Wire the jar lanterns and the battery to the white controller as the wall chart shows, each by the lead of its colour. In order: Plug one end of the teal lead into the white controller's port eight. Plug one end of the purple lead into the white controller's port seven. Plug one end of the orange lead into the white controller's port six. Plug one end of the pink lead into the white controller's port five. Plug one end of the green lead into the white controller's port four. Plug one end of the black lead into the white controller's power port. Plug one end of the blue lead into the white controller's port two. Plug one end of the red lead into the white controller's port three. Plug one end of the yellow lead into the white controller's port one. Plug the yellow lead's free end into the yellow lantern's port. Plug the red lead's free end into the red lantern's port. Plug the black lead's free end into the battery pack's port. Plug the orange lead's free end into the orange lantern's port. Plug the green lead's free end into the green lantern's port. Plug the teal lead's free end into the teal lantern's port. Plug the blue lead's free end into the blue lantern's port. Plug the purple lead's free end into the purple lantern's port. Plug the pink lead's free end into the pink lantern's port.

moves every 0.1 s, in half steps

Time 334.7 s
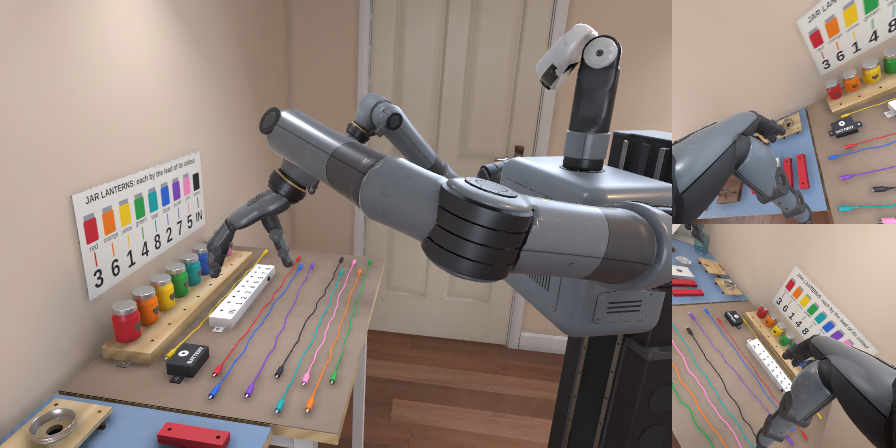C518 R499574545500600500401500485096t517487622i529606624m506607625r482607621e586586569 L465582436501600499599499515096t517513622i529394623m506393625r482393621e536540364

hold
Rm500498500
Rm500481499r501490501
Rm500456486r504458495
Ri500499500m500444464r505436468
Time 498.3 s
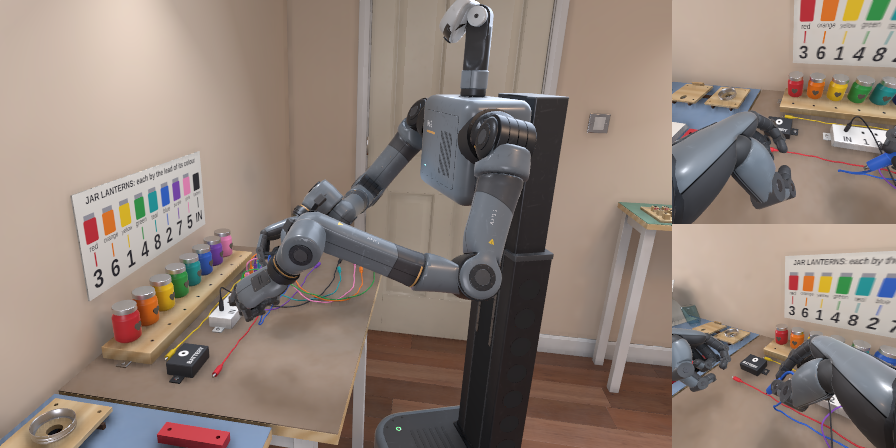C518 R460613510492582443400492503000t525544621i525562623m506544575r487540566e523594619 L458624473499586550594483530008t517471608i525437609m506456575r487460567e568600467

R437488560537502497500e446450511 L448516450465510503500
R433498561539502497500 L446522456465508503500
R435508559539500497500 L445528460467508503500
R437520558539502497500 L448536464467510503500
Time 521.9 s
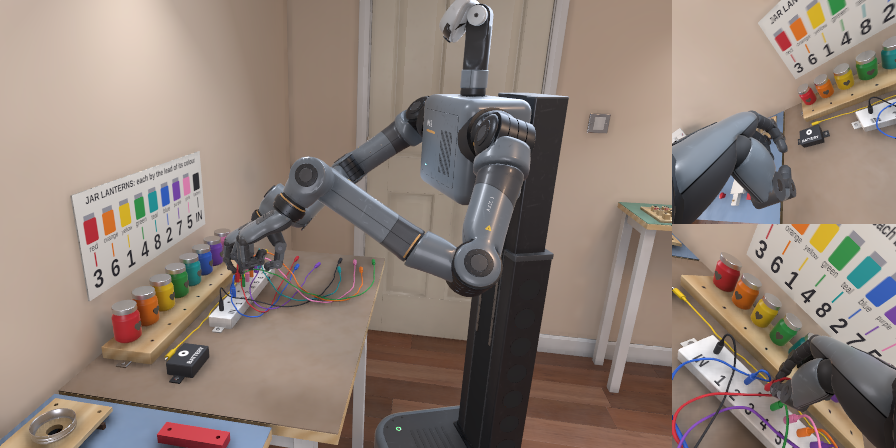C518 R434632546496600501400496502000t524540623i525559623m506544575r487540566e509579623 L462600469500600500598500519008t517471608i525436609m506457575r487460567e565591455

R506516499505500491500
R502514500503500492500
R500512502
R497510504
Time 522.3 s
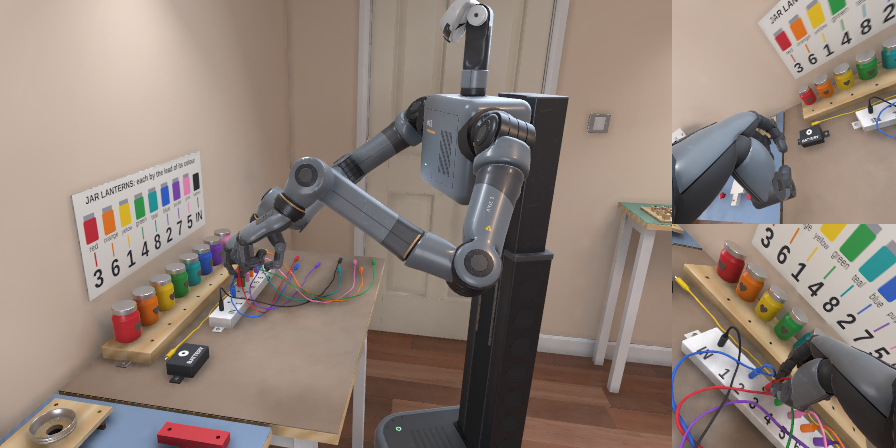C518 R434635546500600503400500502000t524540623i525559623m506544575r487540566e509579621 L462600468500600500598500519008t517471608i525436609m506457575r487460567e565591455

R497508504
R498506502
R498506502
R498508502
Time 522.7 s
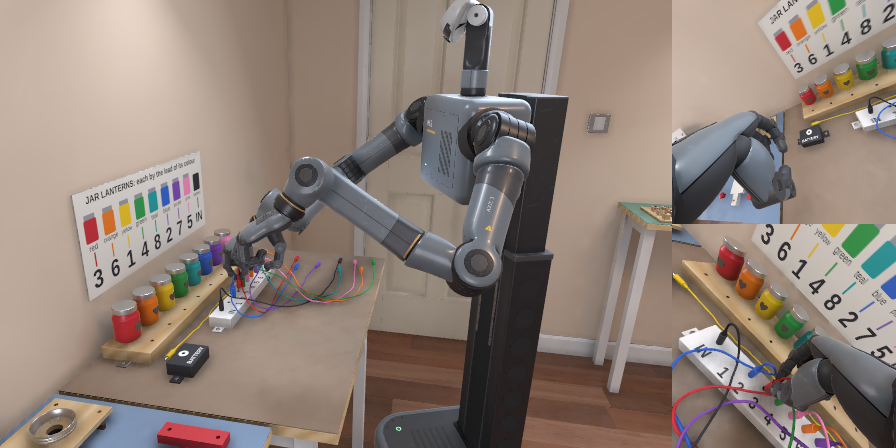C518 R434636547500600503400500502000t524540623i525559623m506544575r487540566e509580621 L462600469500600500598500519008t517471608i525436609m506457575r487460567e565591455

R500508502
R502510502
R502514502e498498502
R502514502
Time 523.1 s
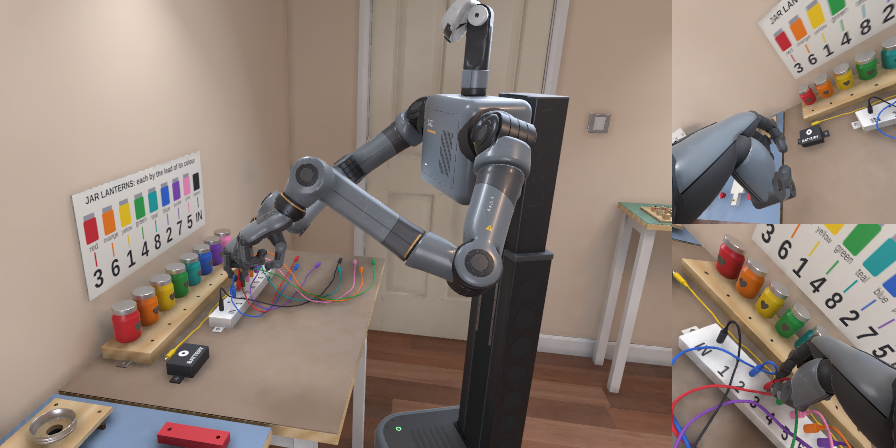C518 R434637547500600503400500502000t524540623i525559622m506544575r487540566e509580621 L462600469500600500598500519008t517471608i525436609m506457575r487460567e565591455

R502512502t501507498
hold
Rt502507498
R500510502
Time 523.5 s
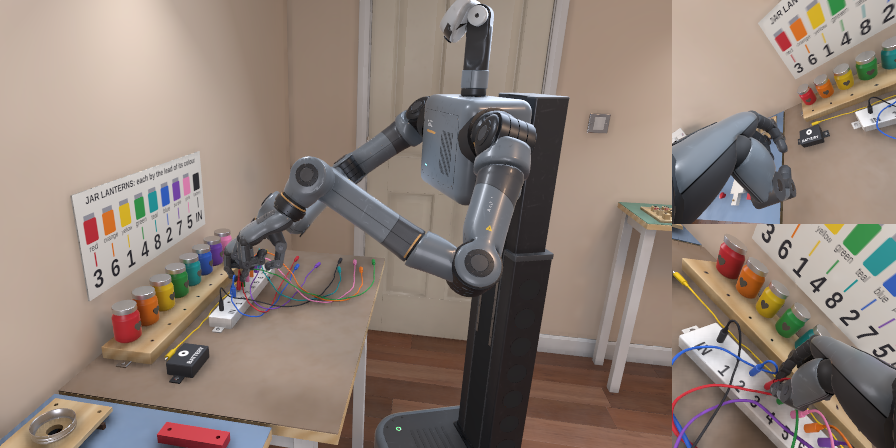C518 R434638547500600503400500502000t524540623i525559622m506544575r487540566e509580621 L462600469500600500598500519008t517471608i525436609m506457575r487460567e565591455

hold
R500512502
R502514502
R501518504
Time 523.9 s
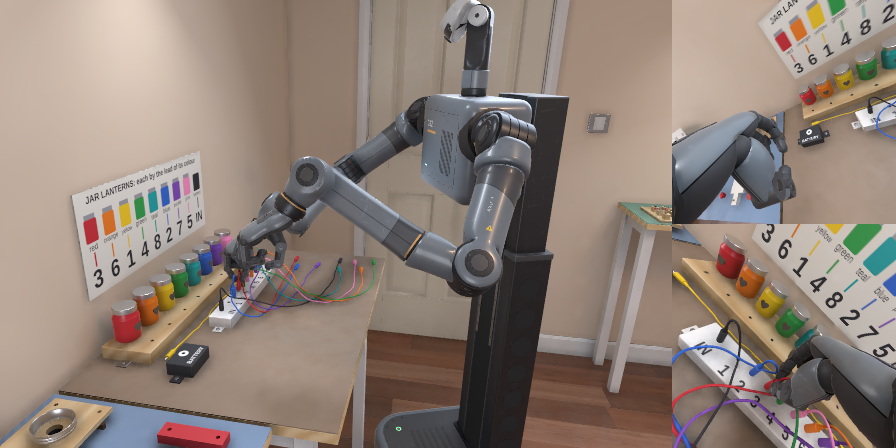C518 R434638547500600502400500501000t525540623i525559622m506544575r487540566e509580621 L462600469500600500598500519008t517471608i525436609m506457575r487460567e565591455

R501524504
R502526502
R502528502503500496500t500507498
Rt499507498
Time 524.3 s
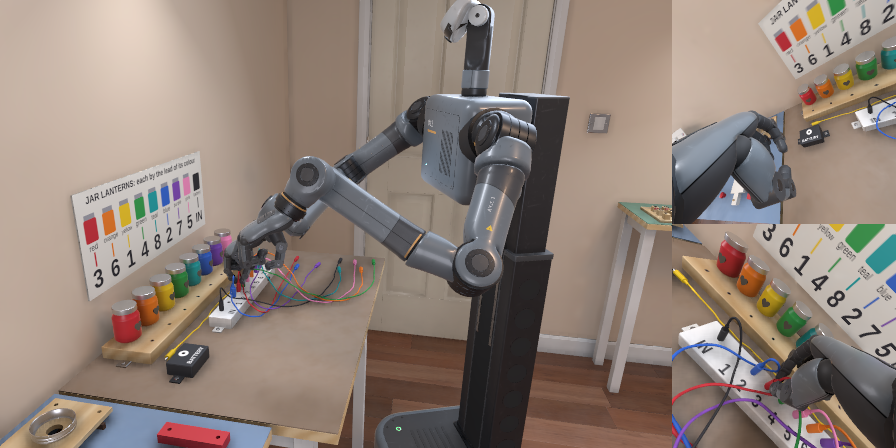C518 R434639547500600502400499501000t525541623i525559622m506544575r487540566e509580621 L462600469500600499598500519008t517471608i525436609m506457575r487460567e565591455

hold
R501510504t498505498
R501500504
R501500504
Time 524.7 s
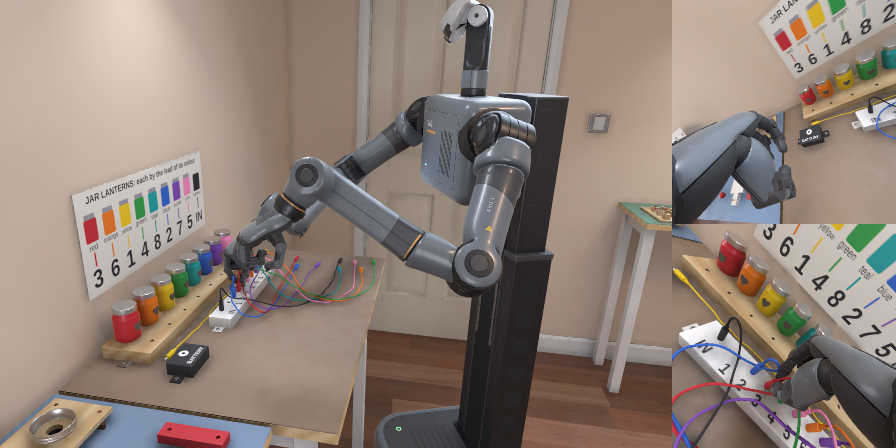C518 R434639547501600503400501501000t523541623i525559623m506544575r487540566e509580621 L462601468500600500598500519008t517471608i525436609m506457575r487460567e565592455

hold
hold
Rt501491502i500503500
Rt504493501
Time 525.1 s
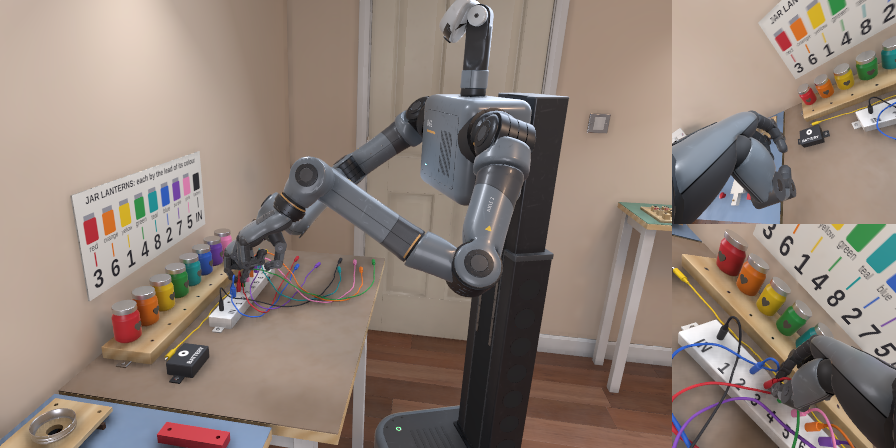C518 R434639547501600503400501501000t523538623i525560622m506544575r487540566e509580621 L462600468500600500598500519008t517471608i525436609m506457575r487460567e565592455

hold
Rt502494500i500503500
Rt499494500i500503500
Rt498493500
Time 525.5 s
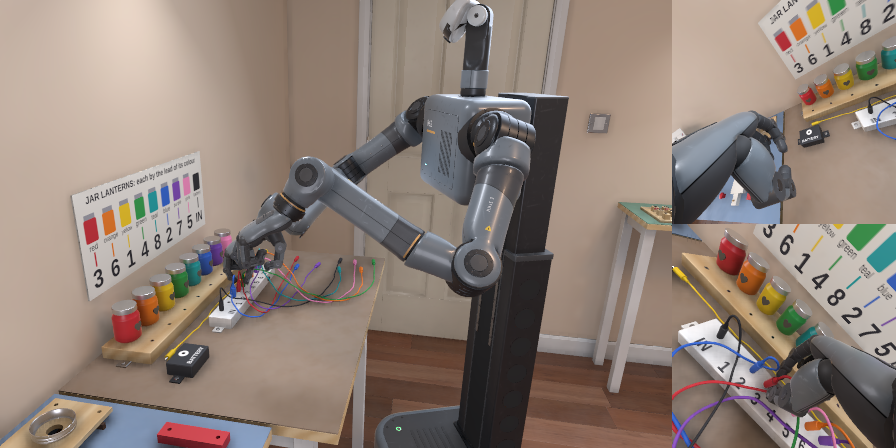C518 R434639547501600503400501501007t525531624i525564622m506544575r487540566e509580621 L462600469500600500598500519008t517471608i525436609m506457575r487460567e565591455

Rt498492501i500503500
Ri500504501
Rt499497500i500502501
Rt500500499i500499501
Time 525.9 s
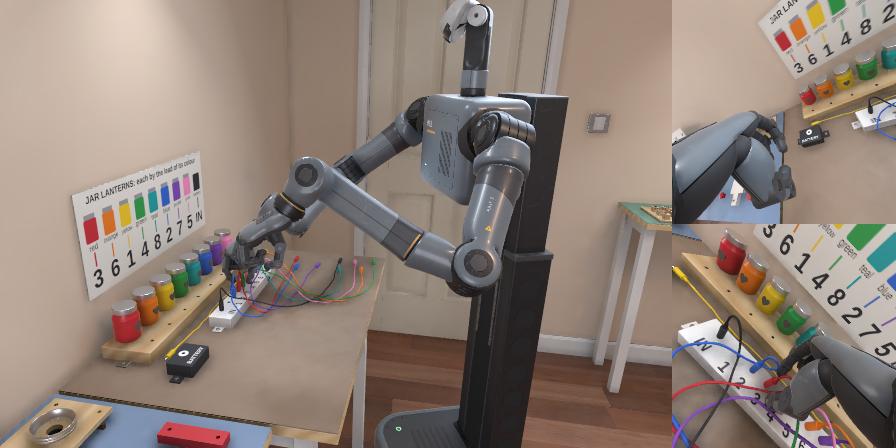C518 R434639547501600503400501501014t524524624i525567623m506544575r487540566e509580621 L462600469500600500598500519008t517471608i525436609m506457575r487460567e565591455

Rt500501500
hold
R500496500i500500501 L500498500
R500482500 L500490500
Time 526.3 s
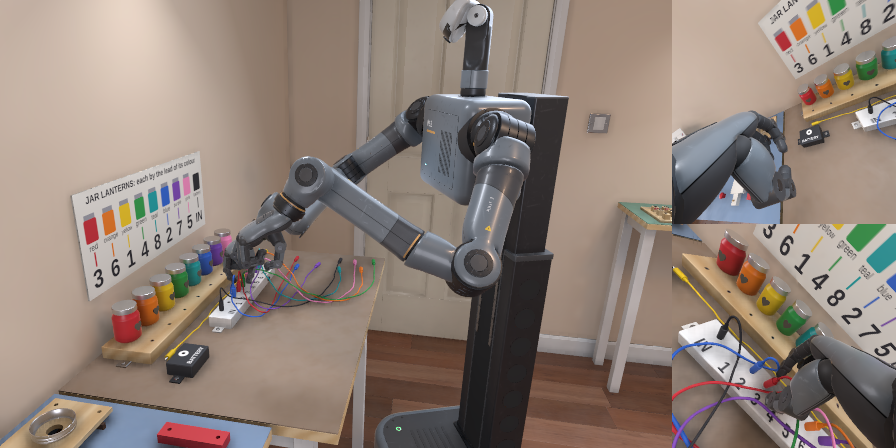C518 R434638547501600503400501501013t524525624i525566624m506544575r487540566e509580621 L462600469500600500598500519008t517471608i525436609m506457575r487460567e565591455

R500466500i500501501 L500478500
R500448500 L500472500
R500432500 L500472500
R500418500e484472512 L500482500
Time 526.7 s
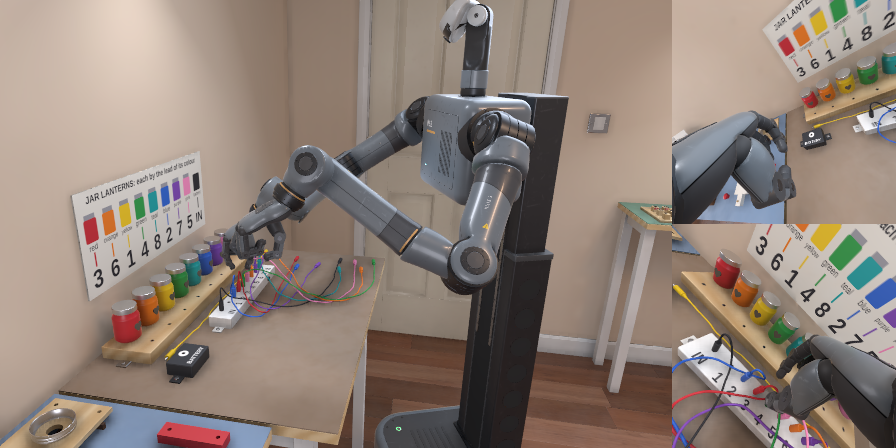C518 R434626547501600503400501501013t524525624i525566625m506544575r487540566e508577623 L462595468500600500598500519008t517471608i525436609m506457575r487460567e562590455

R500410500e482466512
R498406502e481468507
R500408500e483470504 L502500500
R500416500e484472502
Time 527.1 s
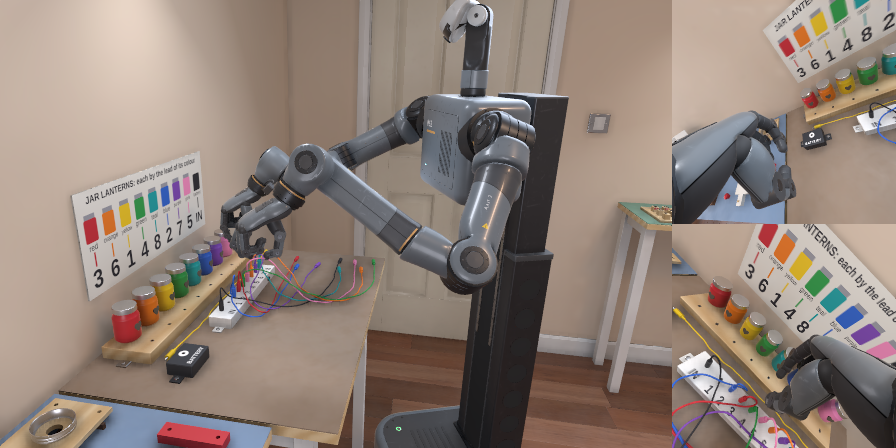C518 R434606547501600503400501501013t524525624i525566625m506544575r487540566e504571625 L462594468500600500598500519008t517471608i525436609m506457575r487460567e562590455

R500426500e486474498
R500442500e488478498
R500454500
R500476500
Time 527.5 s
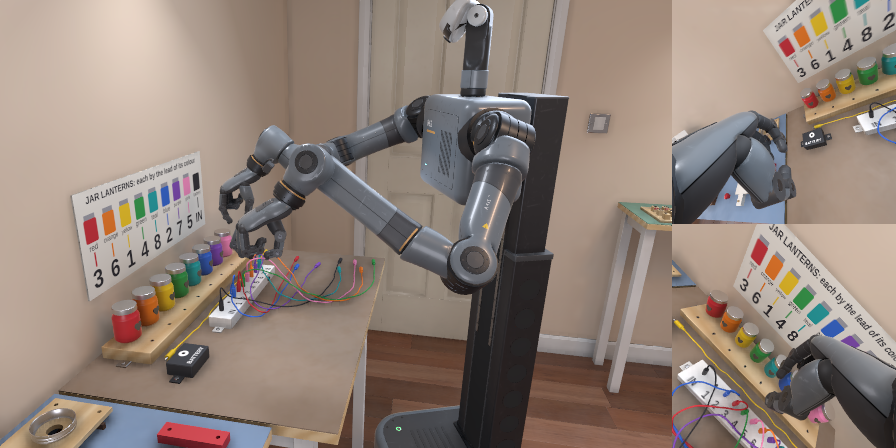C518 R434594547501600503400501501013t524525624i525566625m506544575r487540566e501566625 L462594468500600500598500519008t517471608i525436609m506457575r487460567e562590455

R500490500
R500500500
hold
B500500499
B500500492
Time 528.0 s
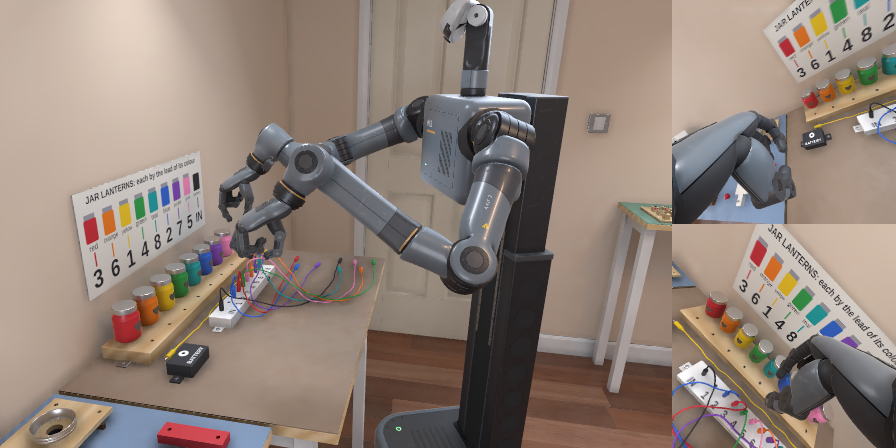C518 R434594547501600503400501501013t524525624i525566625m506544575r487540566e501565625 L462594469500600500598500519008t517471608i525436609m506457575r487460567e562590455

B500500477
R499500504 L498500502 B500500459
L497498506 B500500445
L499498508 B500500436
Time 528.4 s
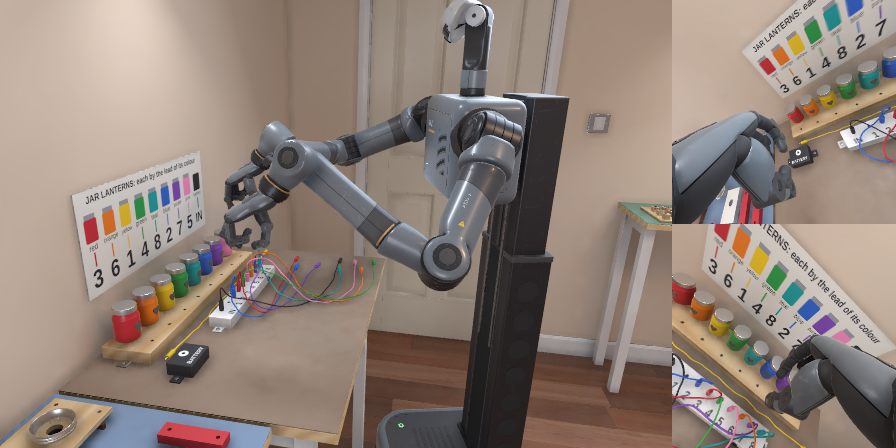C518 R434594568501600503401501514013t524525624i525566625m506544575r487540566e509565634 L451594486500600500600500507008t517471608i525436609m506457575r487460567e552590459

R501500504 B500500431
L502500502 B500500429
B500500432
B500500439
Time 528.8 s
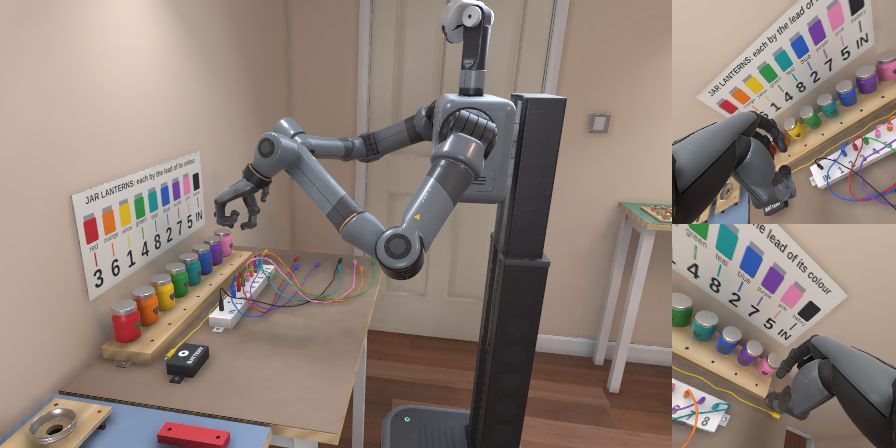C518 R440594601502600503406501534013t524525624i525566625m506544575r487540566e527565651 L440594518500600500599500486008t517471608i525436609m506457575r487460567e532590470

R500500500 B500500451
L500500498 B500500465
L501500494 B500500481
R499498494
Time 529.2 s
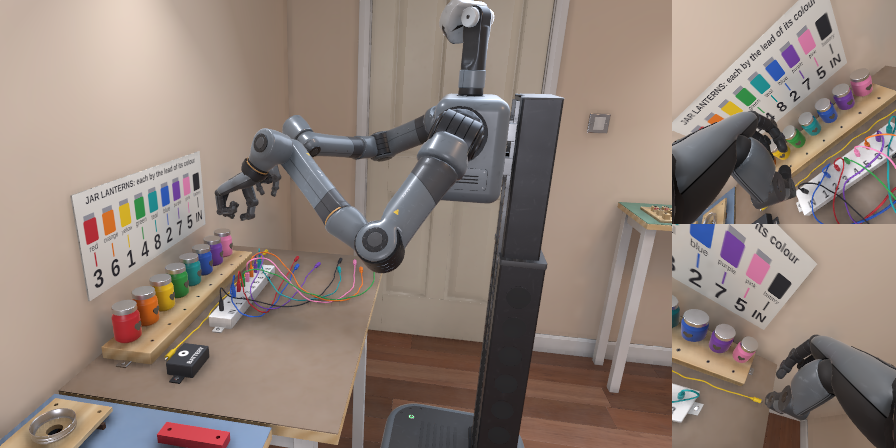C518 R445594616502600502410501543013t524525624i525566625m506544575r487540566e538566658 L438594533500600499597500477008t517471608i525436609m506457575r487460567e523590478

L499500494
R499500496
hold
hold
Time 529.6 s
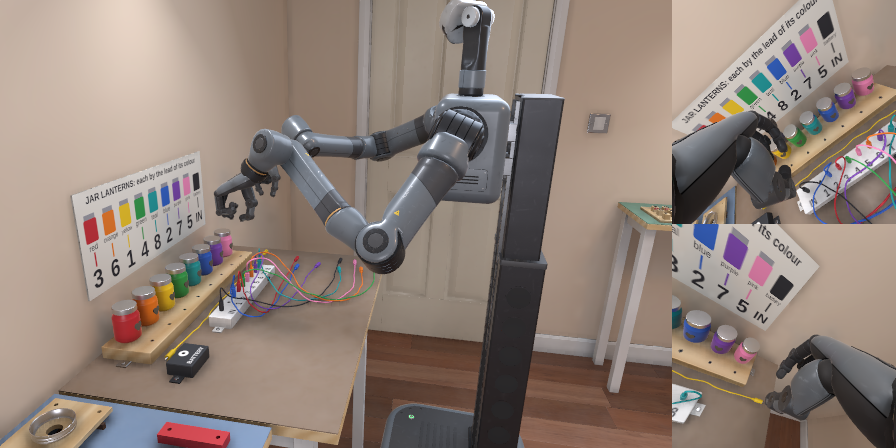C518 R445594615502600503409501542013t524525624i525566625m506544575r487540566e538565658 L437594531500600500597500477008t517471608i525436609m506457575r487460567e523590478

hold
hold
hold
R500504500 L500504500
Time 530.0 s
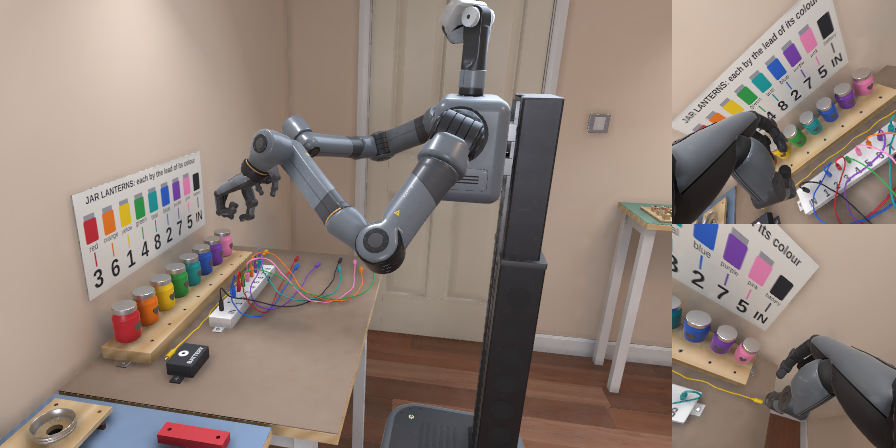C518 R445594614502600503409501542013t524525624i525566625m506544575r487540566e538565657 L437594531500600500597500477008t517471608i525436609m506457575r487460567e523590478

R500514500e500514500 L500514500e500514500
R500530500e500532500 L500530500e500532500
R500544500e500544500 L500544500e500542500
R500552500e502546500 L500552500e504546499
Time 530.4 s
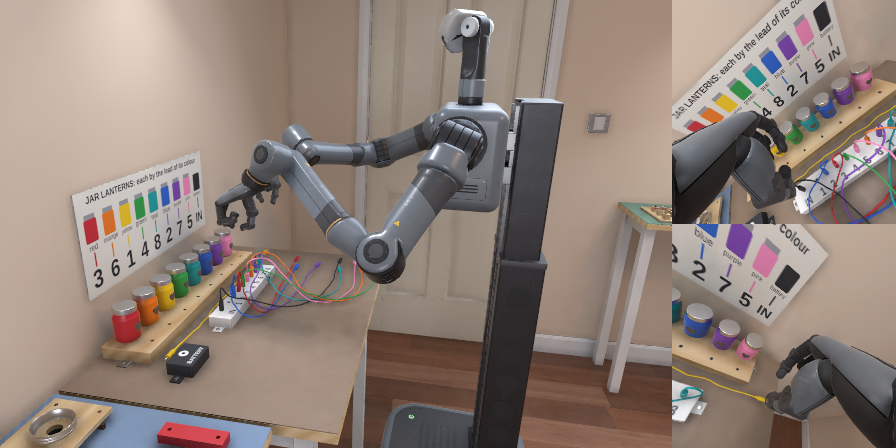C518 R445602615502600503409501542013t524525624i525566625m506544575r487540566e538571657 L437602532500600500597500477008t517471608i525436609m506457575r487460567e524596478

R500550500e502546500 L500550500e504544499
R500542500e500542500 L500542500e500542500
R500538500e500540500 L500538500e500542500
R502540500e500542500 L500540500e500542500
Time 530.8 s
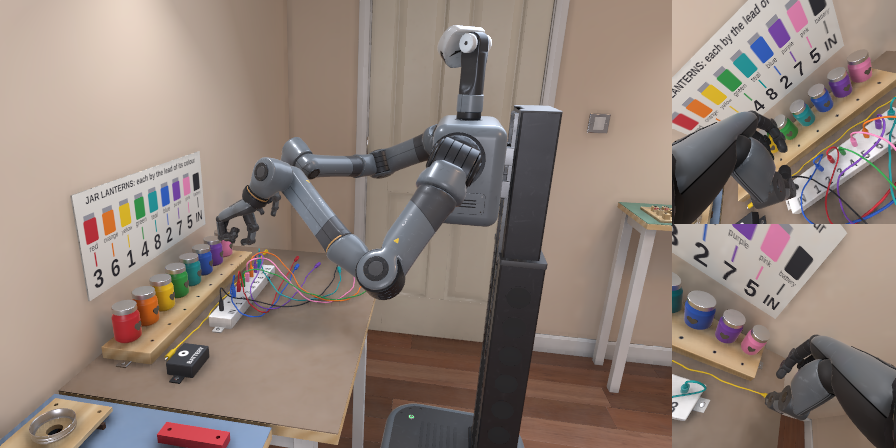C518 R445612615502600503409501542013t524525624i525566625m506544575r487540566e538581657 L437612532500600500597500477008t517471608i525436609m506457575r487460567e524605477

R502542500e500542500 L500542500e500542500
R500540500e500540500 L500540500e500542500
R500534500e498538500 L502534500e498540500
R500520500e498530500 L502520500e494530501
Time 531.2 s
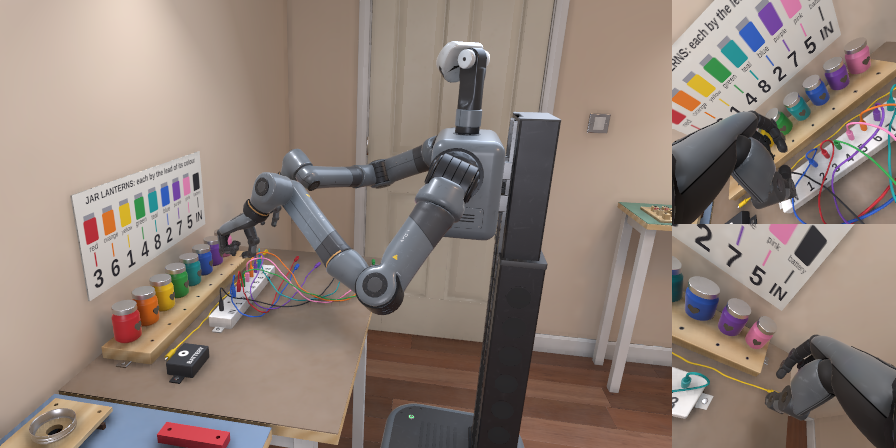C518 R445620615502600503409501542013t524525624i525566625m506544575r487540566e538590657 L438620532500600500597500477008t517471608i525436609m506457575r487460567e524614477

hold
hold
hold
hold
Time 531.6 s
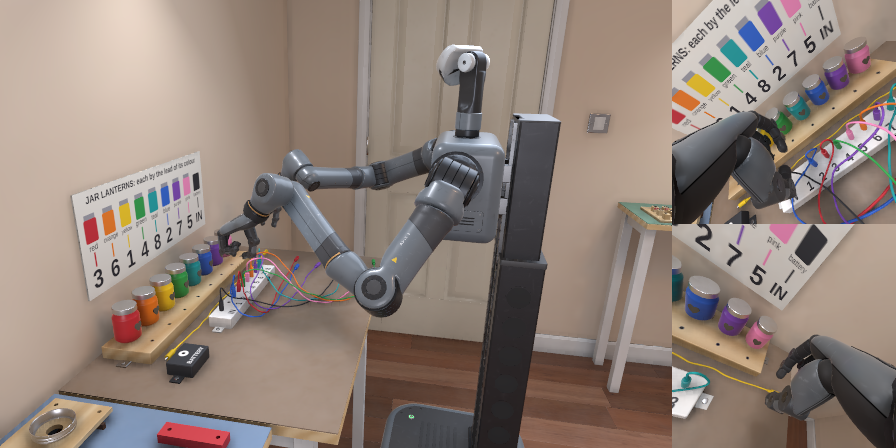C518 R445620615502600503409501542013t524525624i525566625m506544575r487540566e538591657 L438620532500600499597500477008t517471608i525436609m506457575r487460567e523615478

hold
Le498492488
Le493472465
Le489456448
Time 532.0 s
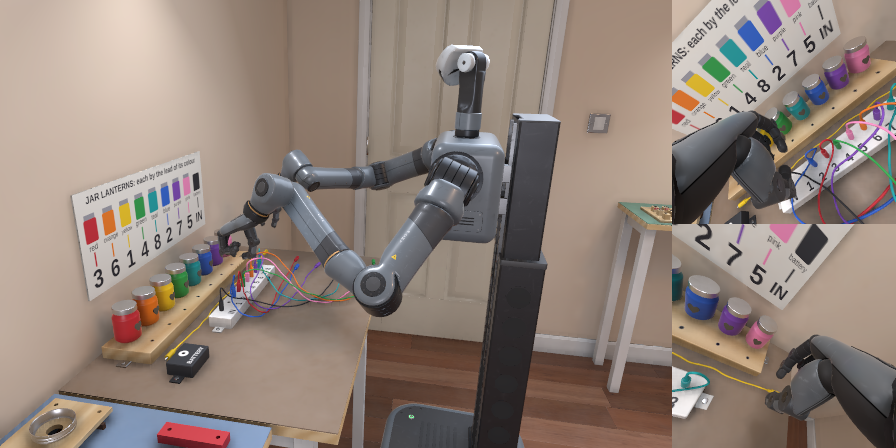C518 R445620615502600503409501542013t524525624i525566625m506544575r487540566e538591657 L438620532500600499597500477008t517471608i525436609m506457575r487460567e522613474

L500500500e488448446
Le489444448
Le489438452
Le490436456
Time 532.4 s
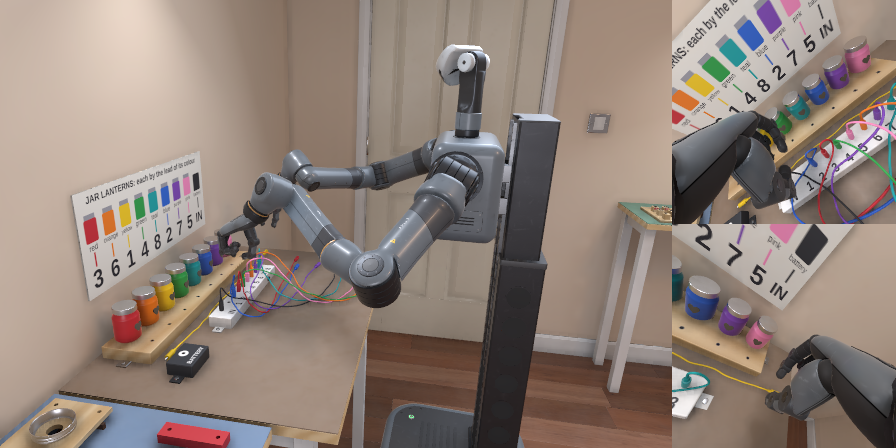C518 R445620615502600503409501542013t524525624i525566625m506544575r487540566e538591657 L437620532500600499597500477008t517471608i525436609m506457575r487460567e520601463

R500500498 L500496498e489438464
R506494475494498501500 L494486487502488498500e491456479
R512486445487494504500 L486474474505472497500
R517480422485490506500 L479476463505466495500
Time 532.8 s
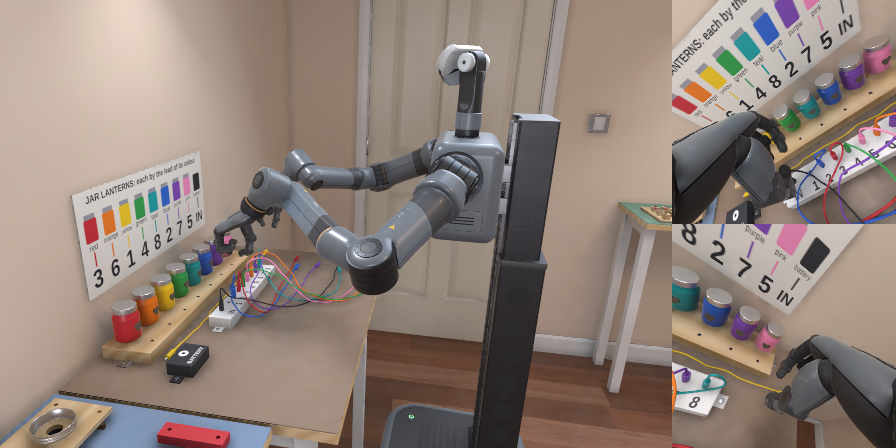C518 R446618607500600497408502540013t524525624i525566625m506544575r487540566e537592656 L435616528502600501600499490008t517471608i525436609m506457575r487460567e518591458

R521480406483490506500 L476484456503464494500
R522484402481490507500 L473492452503464496500
R520486402479490507500e491514475 L473496452503464496500
R520488402479490507500 L472500454503466496500
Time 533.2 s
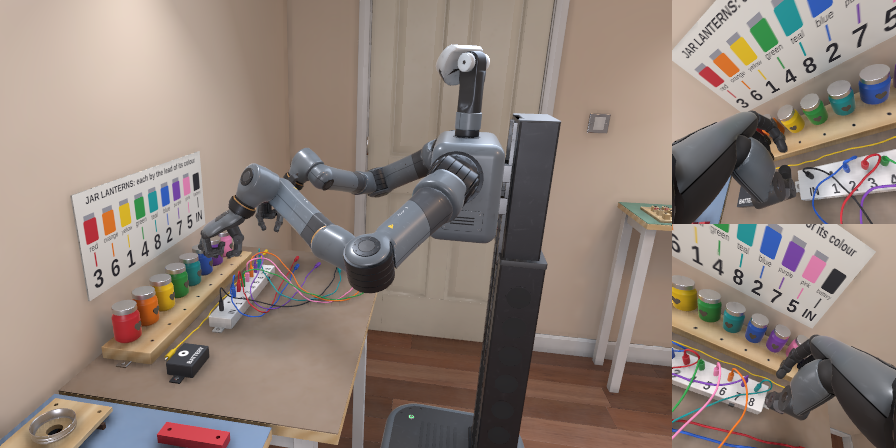C518 R451614585496598482405502532013t524525624i525566625m506544575r487540566e535596651 L430615518504600504598495517008t517471608i525436609m506457575r487460567e516591459

R520488402479488507500 L472502454503466496500
R522492402481488505500 L474506452503466494500
R522492400481490505500 L474508452503464494500e490488503
R520492402479490507500 L472510454503464496500e488484502
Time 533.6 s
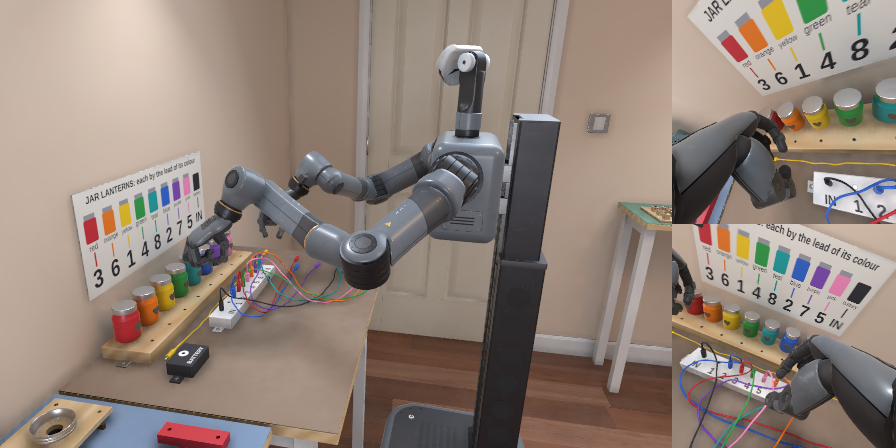C518 R455612563493594468403502524013t524525624i525566625m506544575r487540566e533600643 L424617507507599508590490542008t517471608i525436609m506457575r487460567e515590460

R520492402479488507500 L474510454503466496500
R520494402479488507500e493512461 L474512454503466496500
R520494402479490507500e493512461 L474516454503464496500
R522494402479490507500e496514457 L476518456503464496500
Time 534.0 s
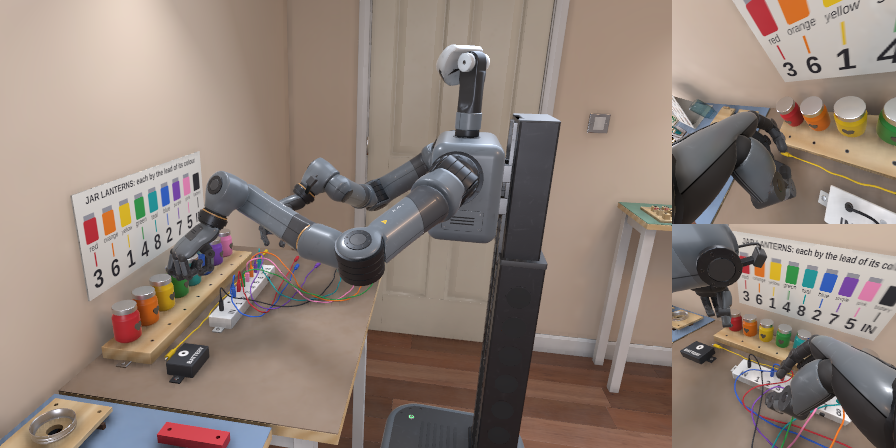C518 R460611541492588453401500516013t524525624i525566625m506544575r487540566e532603634 L418620498507599512576486564008t517471608i525436609m506457575r487460567e512589463

R520494402479490507500e491504462 L476520456503466496500
R520492402479490507500e477478477 L476524458503466496500
R520494402481490507500e475472478 L478526458503464494500
R519494406481490507500e485488464 L477530460503464494500
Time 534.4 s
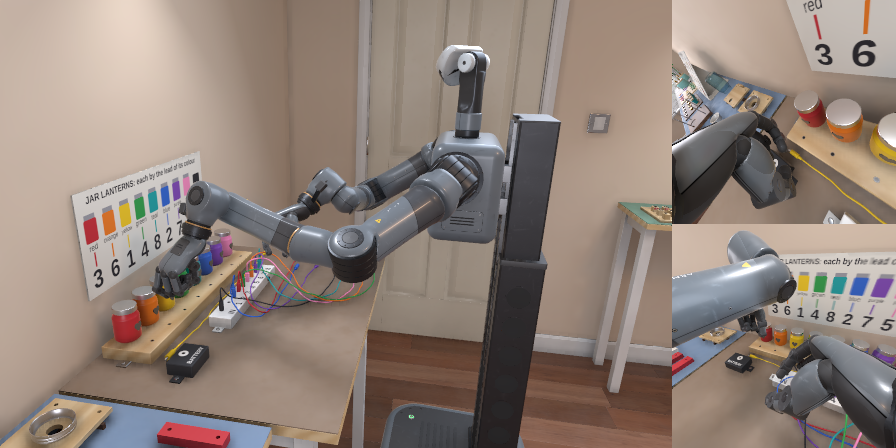C518 R464609519492580440400496509013t524525624i525566625m506544575r487540566e528600627 L413625489507598517556482581008t517471608i525436609m506457575r487460567e509589467

R519494412481490505500e496504455 L479534463503466496500
R517492424483490506500 L482538467503466496500
R513494435485492506500 L486542472503466496500
R509496453489496505500 L489542480501468496500
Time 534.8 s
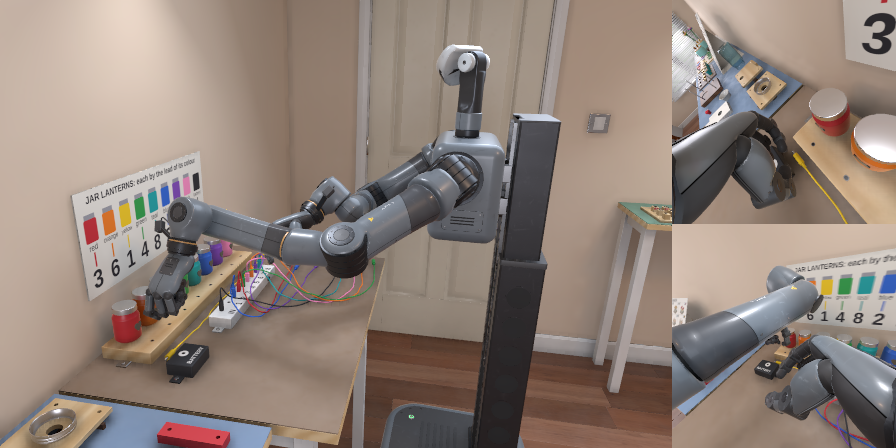C518 R467608503493572431400493503013t524525624i525566625m506544575r487540566e528601618 L410634482506598521533479592008t517471608i525436609m506457575r487460567e505590473

R506496469492498503500 L492542487501470496500
R505498482496498501500 L497532493500478498500
L500520498500486500500
L500508500
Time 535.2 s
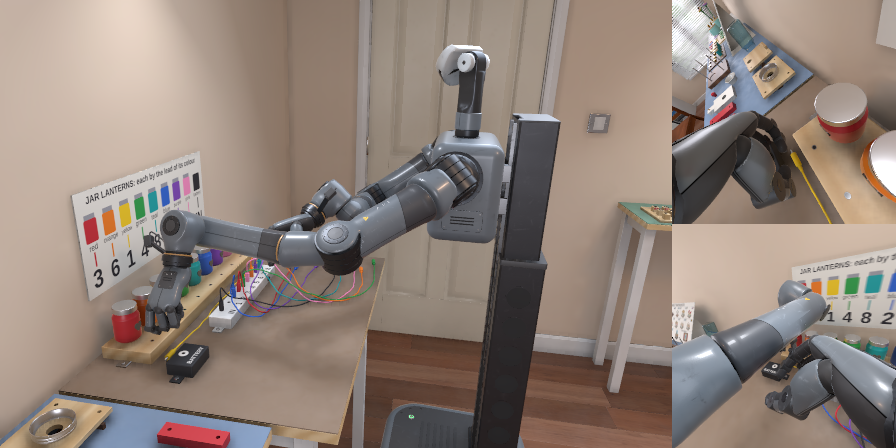C518 R468607500493571429400493502013t524525624i525566625m506544575r487540566e528602614 L409640480504597522519478596008t517471608i525436609m506457575r487460567e502590479

L500502500500498500500
hold
hold
Lt502512509i499507501m500503503r500506499
Lm500498508
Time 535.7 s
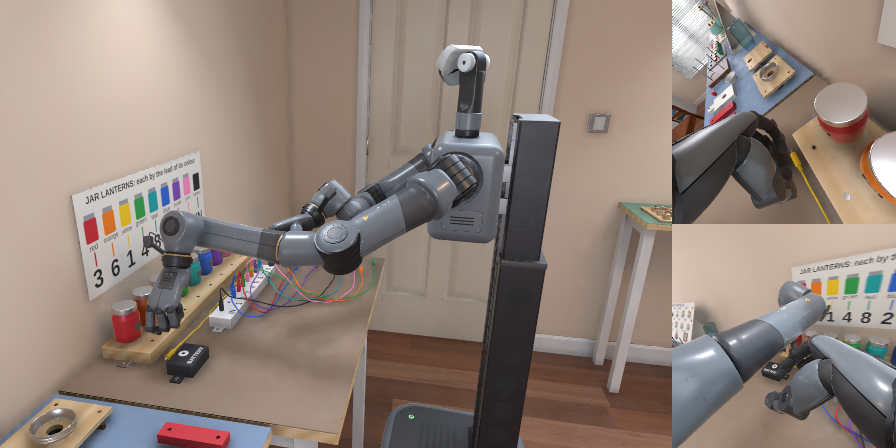C518 R468607500493570429400493502013t524525624i525566625m506544575r487540566e528602614 L409640480504597522518478596011t518476612i525439610m506458577r487463567e502590479

Lt501512508i499507501m500497509
Lt500510506i499507501m500496509r500503501
Lt499508504i499507500m500495509
Lt499506503i499505501m500495509
